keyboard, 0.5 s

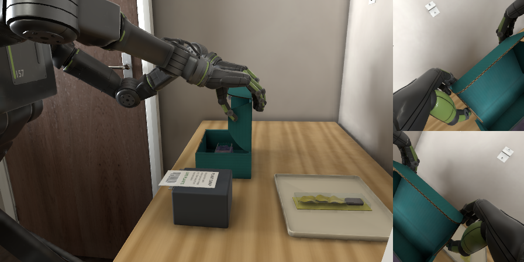R 116 165 743, 39 91 12, 90 -41 14, 45, tips 18 16 125, 21 76 125, 4 76 125, -13 77 122, -27 79 109. L 143 165 946, 33 91 -25, -82 41 39, 45, tips 19 -17 125, 21 -77 125, 4 -77 125, -13 -77 122, -28 -79 109. Base. Camera 347, -1 28 96, 100 3 0

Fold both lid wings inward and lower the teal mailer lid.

R> d2 f1 w11 i2 q6 x3 thumb -4 2 -1 L> a2 s11 k2 e7 j1 x3 thumb -4 -1 -1
